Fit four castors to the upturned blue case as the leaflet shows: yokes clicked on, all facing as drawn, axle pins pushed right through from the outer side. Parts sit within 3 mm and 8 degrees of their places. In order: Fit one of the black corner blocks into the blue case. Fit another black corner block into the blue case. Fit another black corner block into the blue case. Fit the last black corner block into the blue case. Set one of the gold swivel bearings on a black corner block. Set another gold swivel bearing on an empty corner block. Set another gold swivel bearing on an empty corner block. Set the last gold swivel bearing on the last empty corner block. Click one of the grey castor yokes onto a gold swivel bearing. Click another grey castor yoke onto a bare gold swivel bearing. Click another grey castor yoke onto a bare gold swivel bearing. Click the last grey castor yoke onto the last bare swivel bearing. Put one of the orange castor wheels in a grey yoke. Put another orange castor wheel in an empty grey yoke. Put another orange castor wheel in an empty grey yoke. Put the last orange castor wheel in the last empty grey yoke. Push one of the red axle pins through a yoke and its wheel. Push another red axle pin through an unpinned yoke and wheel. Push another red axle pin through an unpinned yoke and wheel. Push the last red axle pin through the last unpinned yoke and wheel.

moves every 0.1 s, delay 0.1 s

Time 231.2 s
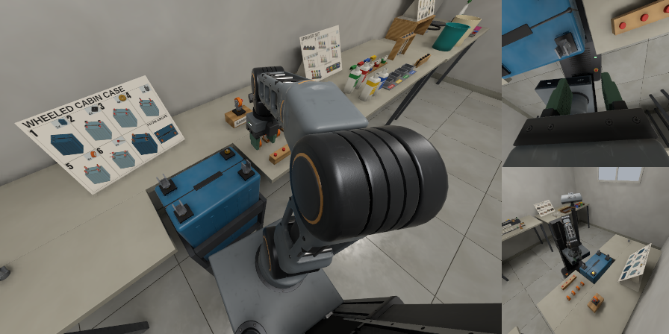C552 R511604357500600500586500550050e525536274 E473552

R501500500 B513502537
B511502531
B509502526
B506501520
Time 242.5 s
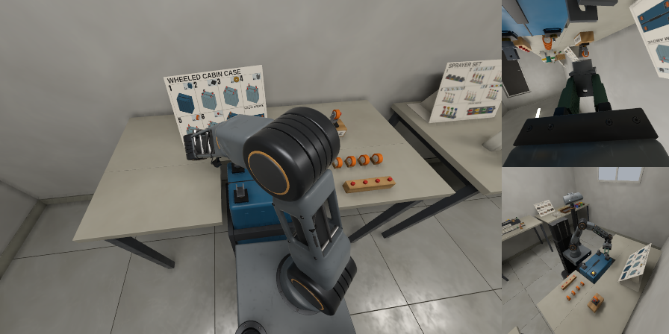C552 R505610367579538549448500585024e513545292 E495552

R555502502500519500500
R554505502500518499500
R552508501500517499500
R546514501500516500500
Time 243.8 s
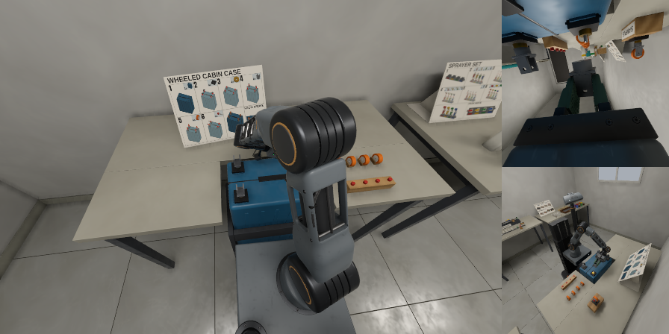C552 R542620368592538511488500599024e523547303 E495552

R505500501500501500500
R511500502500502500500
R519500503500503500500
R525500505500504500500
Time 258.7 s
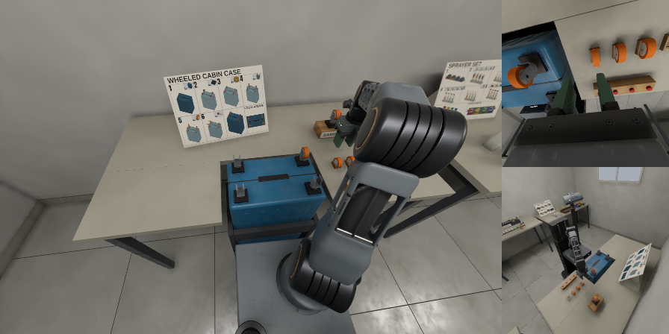C552 R591621373499600500599501512037e556546300 E495552

R537525502
R526530501
R514526501
R505517501
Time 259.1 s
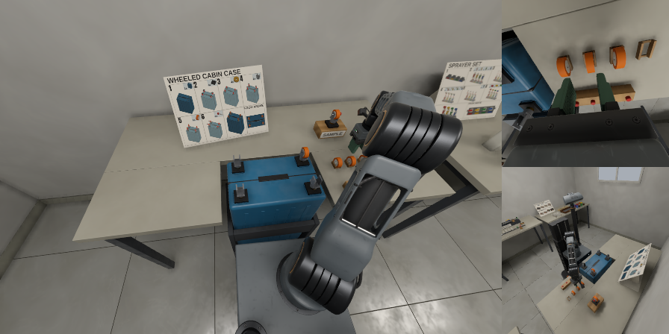C552 R607631373499600500599501512037e565552307 E495552

R500508500
R500502500
R500500500
hold
hold
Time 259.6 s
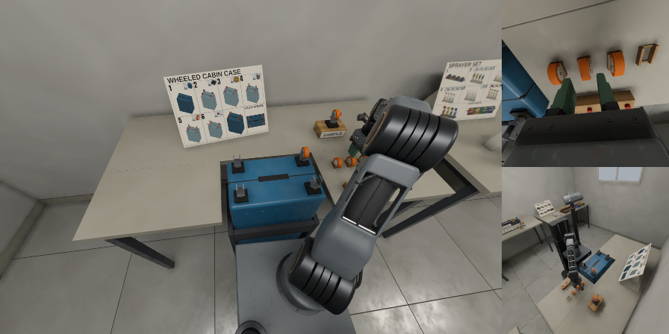C552 R609636373500600500599500512037e566554308 E495552

R500504500
R500508500500499500500
R500514500
R500518499500500500463
R500516499
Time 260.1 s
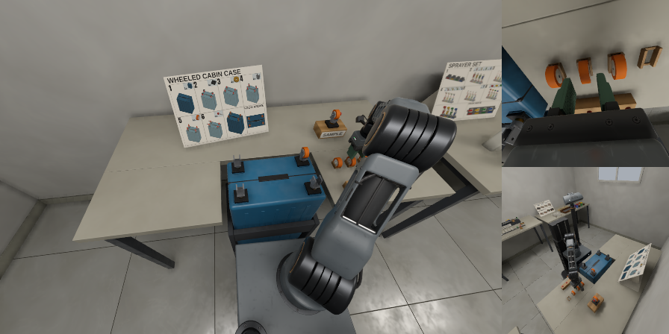C552 R609640373500600500599500513037e567555310 E495552

R500510500
hold
hold
R500500500
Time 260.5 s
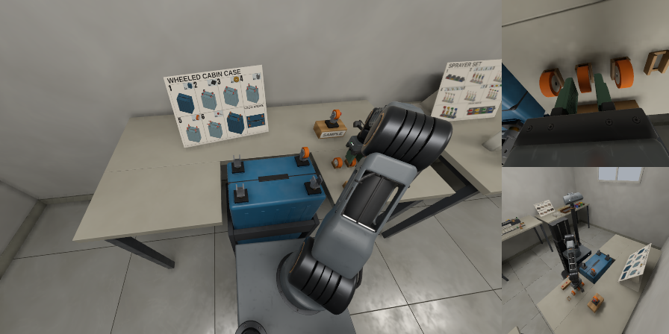C552 R609644373500600500599500512026e568556310 E495552

hold
hold
hold
hold
R500495500
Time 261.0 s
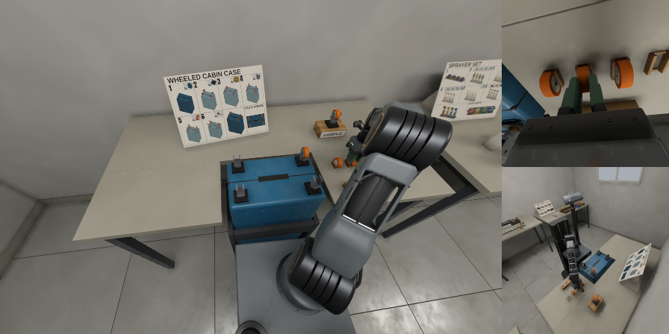C552 R609644373500600500599500512016e568556310 E495552

R500487500
R499474500
R498464501
R495459500
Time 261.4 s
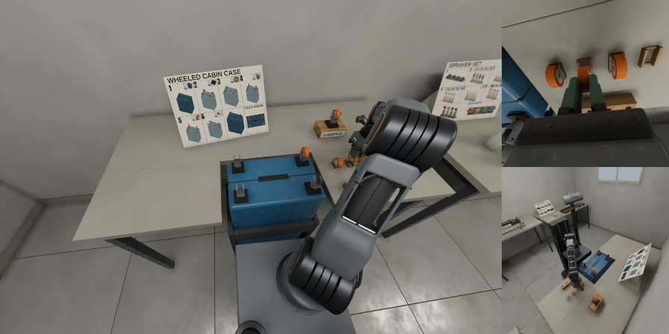C552 R609636373500600500599500512016e566554308 E495552

R492458500
R485458499
R477461498
R465471498
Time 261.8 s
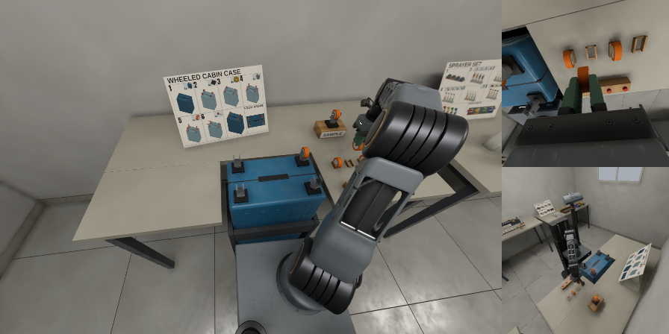C552 R603617373500600500599500512016e562549303 E495552

R456483498
R451492497
R449497496
R448500496
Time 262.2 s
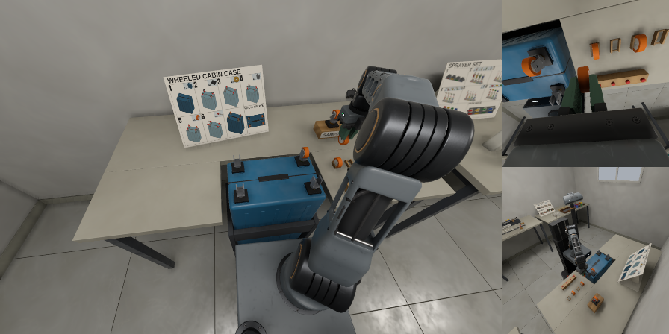C552 R584611372500600500599500512016e553544297 E495552

R448501497
R448501497
R447500497
R447500497
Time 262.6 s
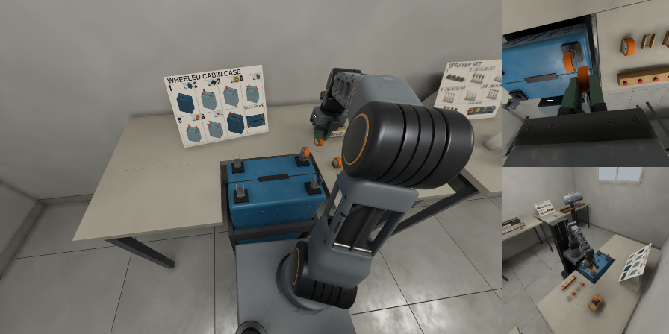C552 R561611370501600500599499512016e545540291 E495552

R448500497
R448500497
R447501496
R447501497
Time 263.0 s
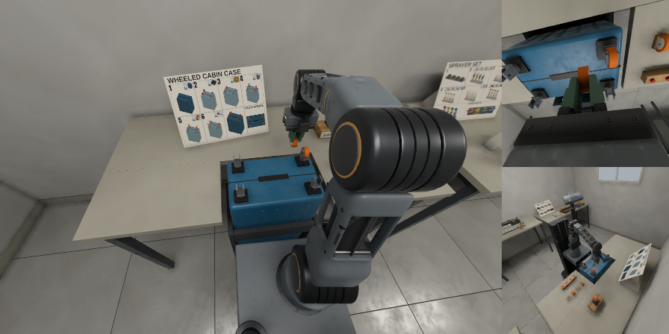C552 R538611369501600500599499512016e539539288 E495552

R448500497
R448500497499501501500
R447501497
R447502497
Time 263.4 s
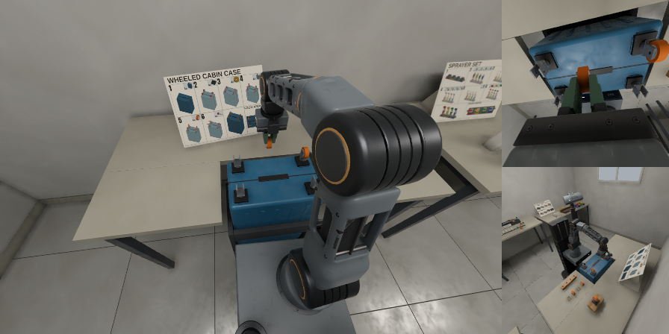C552 R515611368501600500599499511016e534540288 E495552

R448502497
R452503497
R458505498
R470507499
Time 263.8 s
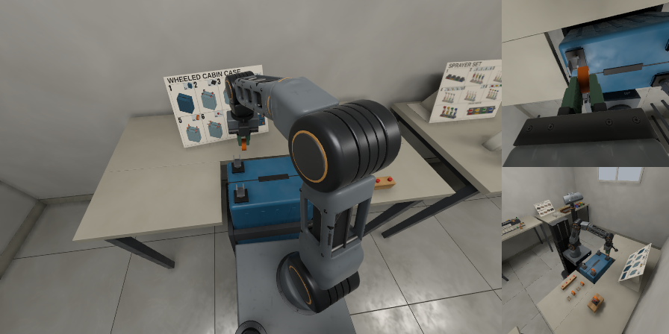C552 R493612366501600500599499511016e528541292 E495552

R483507499
R493504500
hold
hold
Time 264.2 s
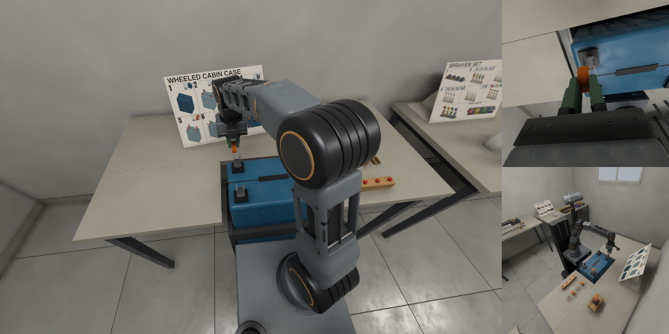C552 R486614366500600500599500511016e525543294 E495552

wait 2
R502502497
R504504495
R505507494500499500500
R505511494
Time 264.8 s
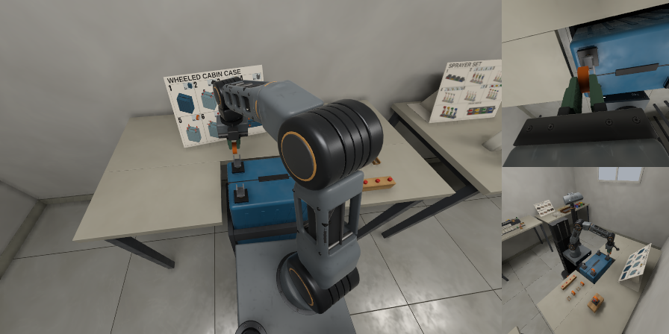C552 R487615365500600500599500511016e525542293 E495552

R503511496
R501511499
R500513500
R500515500
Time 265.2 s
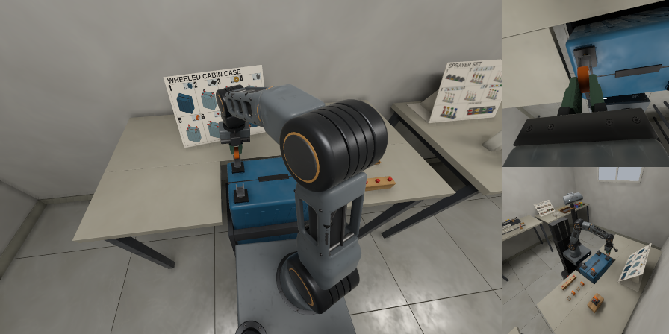C552 R488620363500600500599500512016e525542293 E495552

R500516500
R500517500
R500514500
R500510500
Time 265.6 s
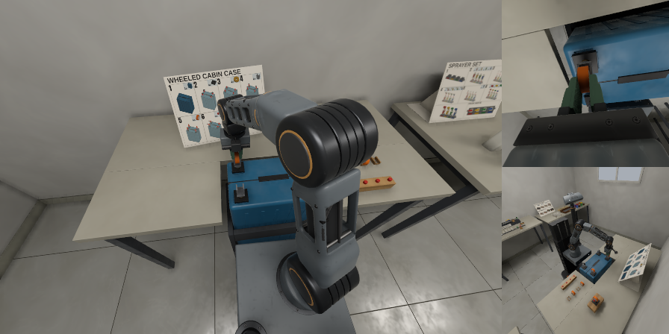C552 R488627363500600499599500512016e524543295 E495552

R500509500
hold
hold
R500505500
R500501500500500500518
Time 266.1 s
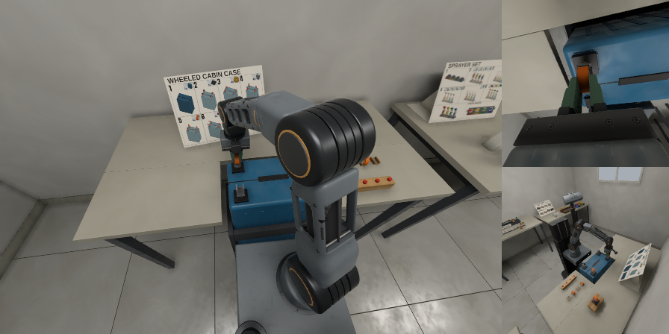C552 R488627364500600500599500512016e524543296 E495552

R500500499
hold
R500500500
hold
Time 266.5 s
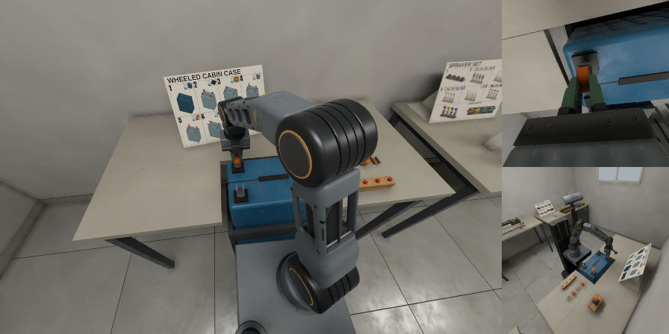C552 R488627363500600500599500512018e524543295 E495552

hold
hold
hold
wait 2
R500493500
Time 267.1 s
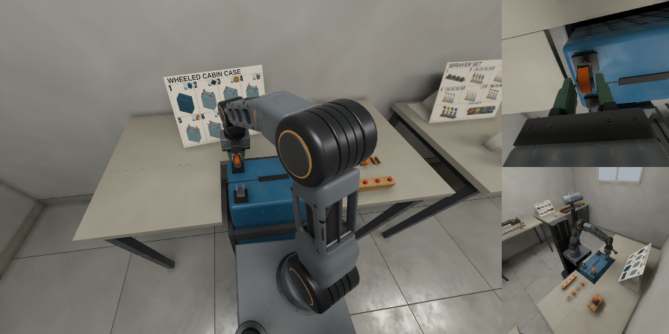C552 R488627363500600500599500512034e524543295 E495552

R502487500500500500503
R510485501
R520487502
R535491504
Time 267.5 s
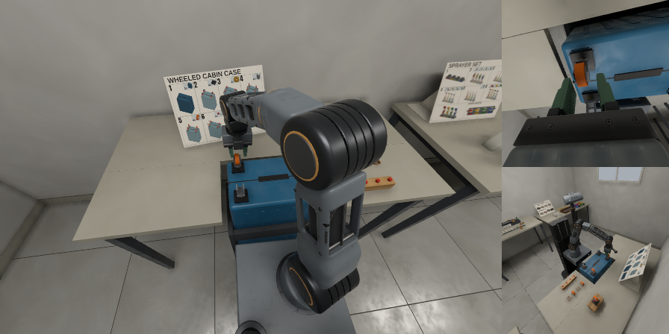C552 R491622363500600500599500512037e526542293 E495552

R546495504
R552497505
R554499505
R555500505
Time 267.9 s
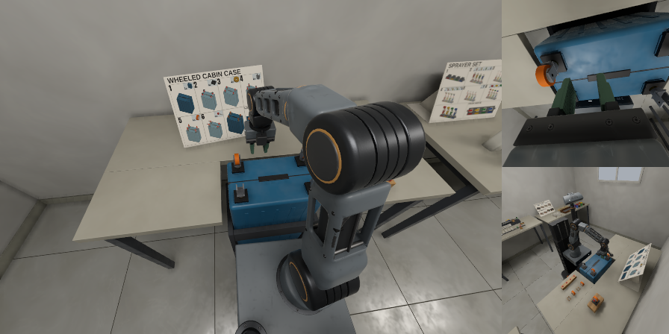C552 R511620365499600500599501512037e532540290 E495552

R555500505
R554500505
R554501505
R555501505
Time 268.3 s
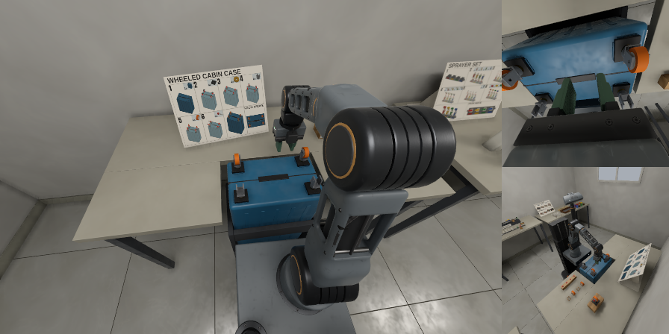C552 R535620367499600500599501512037e538540288 E495552

R555500505
R555500505
R555501505
R555502506
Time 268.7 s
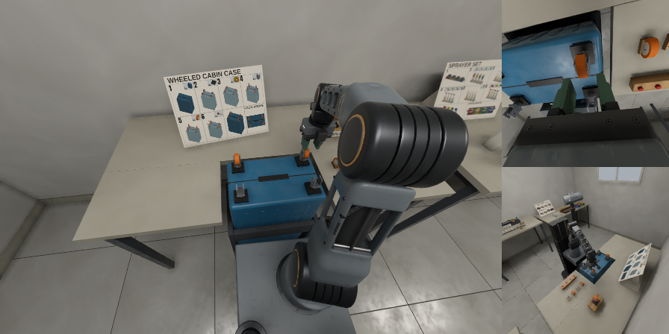C552 R559620369499600500599501512037e543540291 E495552

R554504506
R553510505
R551517504
R542525504
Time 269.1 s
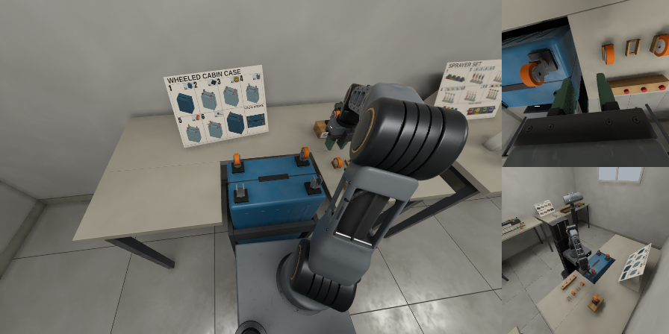C552 R586624371499600499599501512037e554545299 E495552

R530530503
R516527502
R506519501
R501509500501500499500
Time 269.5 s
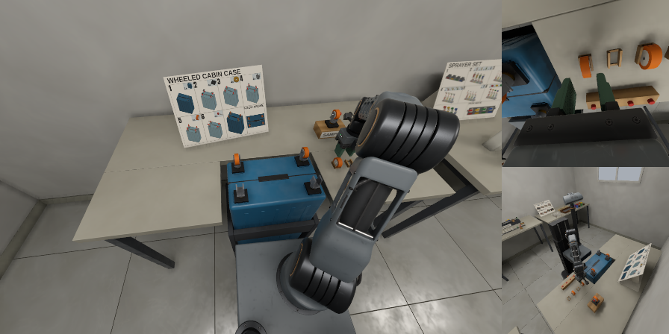C552 R594634372499600500599501512037e558549304 E495552

R500503500
hold
hold
hold
R500504500
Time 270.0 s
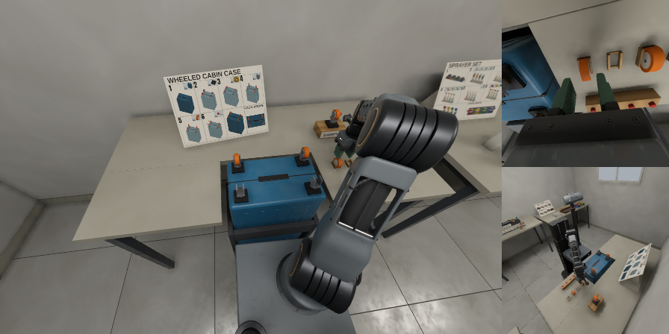C552 R594636372500600500599500512037e559549304 E495552

R500508500
R500514499
R500517499500500499463
R500515500
